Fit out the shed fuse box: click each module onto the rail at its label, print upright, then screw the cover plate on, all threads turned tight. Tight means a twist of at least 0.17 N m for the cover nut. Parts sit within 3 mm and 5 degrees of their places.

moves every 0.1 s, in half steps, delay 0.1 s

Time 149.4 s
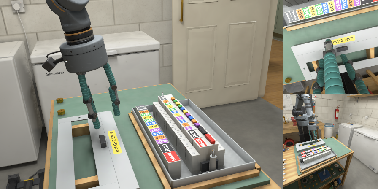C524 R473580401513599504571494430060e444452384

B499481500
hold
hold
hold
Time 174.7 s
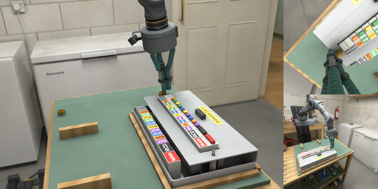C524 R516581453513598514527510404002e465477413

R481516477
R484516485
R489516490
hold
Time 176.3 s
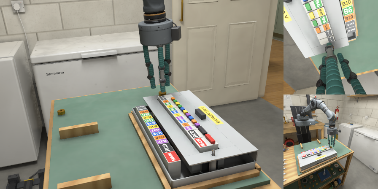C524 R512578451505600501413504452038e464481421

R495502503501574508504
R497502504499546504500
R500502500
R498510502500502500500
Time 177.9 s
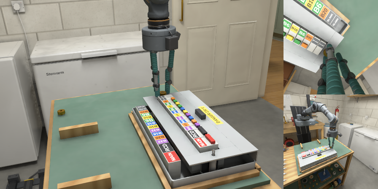C524 R512583451500600500400500495029e465486423

hold
R502498502500502500500
R502498502500514500500
R504498503500526500500
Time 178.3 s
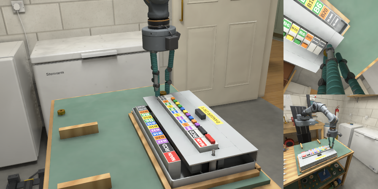C524 R512583451500600500400500496028e465486423

R504498503500528500500
R504498503500524500500
hold
R502498502502506500500
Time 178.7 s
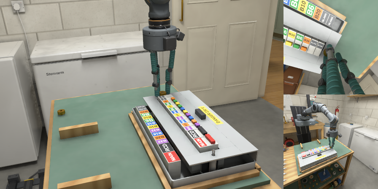C524 R512583451500600499401500514028e466487423

hold
hold
R502500500500502500510
R500498500500498500507
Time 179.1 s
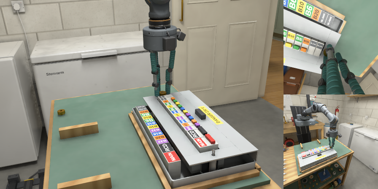C524 R512583451500600500401500514028e466487423

R494482499500490500500
R486466498500478500505
R472466500500458500500
R459478502500440500500
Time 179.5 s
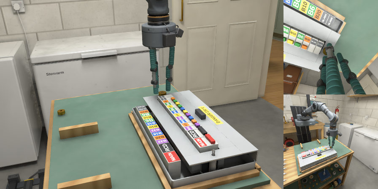C524 R510578451500600500400500502037e463480422

R455490501498432500500
R453498501498430502500
R455500501500430502500
R458498500500430502500
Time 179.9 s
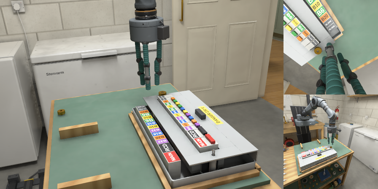C524 R501577452500600499412500452037e458472422

R455498501500430500500
R455500501500432500500e481478491
R455500501500432502500
R456498499500430502500
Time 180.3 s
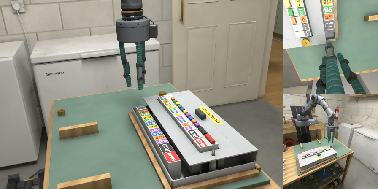C524 R491576452501600500449500414037e454466421

R455498501500430502500
R455500501500430502500
R457500502500430500500
R457500502500432500500
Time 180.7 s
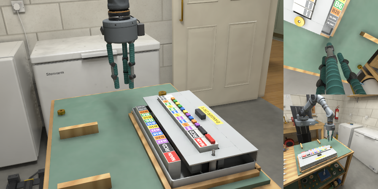C524 R481576452500600500500500400037e449462421

R455500501500432502500
R455500501498430502500
R457500502500430500500
R455500501500432500500
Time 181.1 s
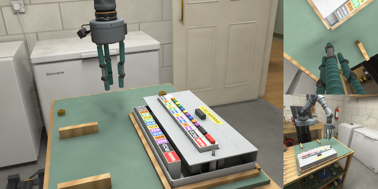C524 R472576453501600500550499414037e444459421

R456500499500432502500
R455500501500430502500
R457502502500430502500
R457500502500430500500
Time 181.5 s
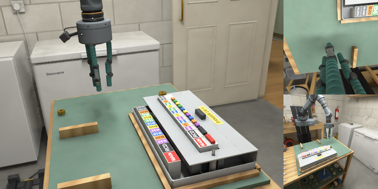C524 R462576453500600500587500451037e439457421

R455500501498430500500
R455500501498430500500
R455502501500432502500
R457502502500432502500
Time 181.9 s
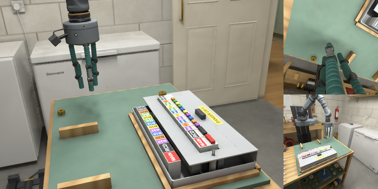C524 R452576453501600500600499502037e434455421

R458502500500432500500
R455502501500430500500
R455502501500430502500
R455502503500430502500
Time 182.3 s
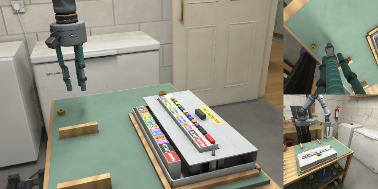C524 R443576454501600500585499552037e429454422

R457506502500432500500
R455512501500430500500
R457526502500430500500
R459540502498436500500
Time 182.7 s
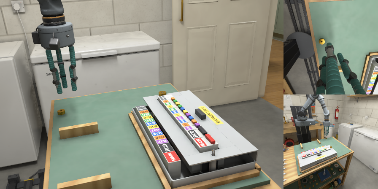C524 R433578454501600500547499588037e424454425

R471550502500456502500
R486552500500478502500
R496534499500492500500
R500510500
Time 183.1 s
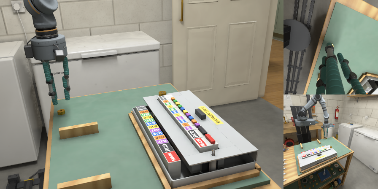C524 R428589454500600499520501598037e422461431

hold
hold
R500516502
R499532504
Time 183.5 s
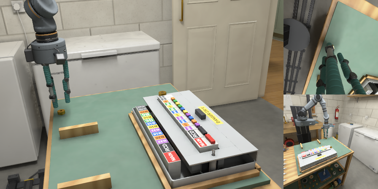C524 R428590454500600500520500598037e423462432

R499536504502502500500
R500530502
R500518500
hold
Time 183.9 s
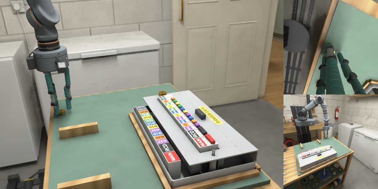C524 R428597455500600500521500598037e423467435

hold
R498500500500500500472
hold
hold
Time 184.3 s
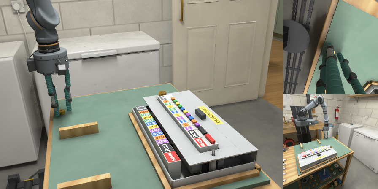C524 R428597455500600501521499598033e423467435

hold
hold
hold
hold
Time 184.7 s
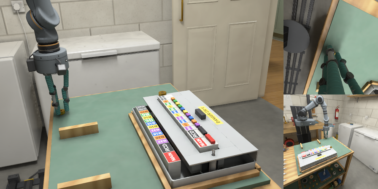C524 R428597455500600500521500598022e423467435

hold
hold
hold
R502472498
R507444495500502500500
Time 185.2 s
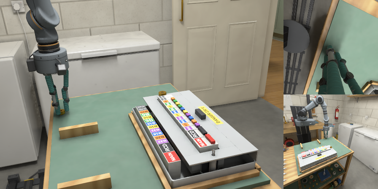C524 R428597455500600500521500598022e423465434

R521426481500510500500
R539422468500518500500
R560436453498524502500
R572456442498530502500
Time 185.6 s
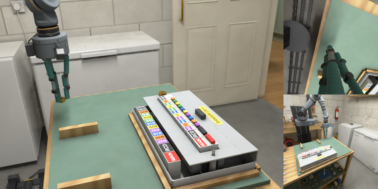C524 R434581450500600501529499596022e426453420

R580474437498534500500
R583484436498536500500
R583492436500536500500
R583498436500536500500
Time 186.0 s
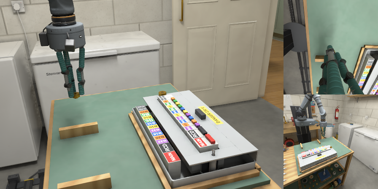C524 R451575436499600500553500585022e436451407

R583500436498536498500
R583500436498534498500
R583500436498534498500
R583500436500536500500
